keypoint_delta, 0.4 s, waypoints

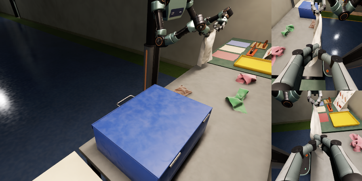R 557 300 1308, 56 50 66, 74 5 -67, 0, tips 0 3 141, 12 0 145, -12 4 148. L 723 299 1497, -58 52 -62, -75 -5 66, 0, tips 0 0 143, 12 -1 147, -12 -1 147. Base. Camera 1458, 0 54 84, 100 0 0

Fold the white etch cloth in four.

R446516548483493513482500514t500522484i500479487m500473483 L447518552483489511482495511t500475482i500524484m500525485 B500500500
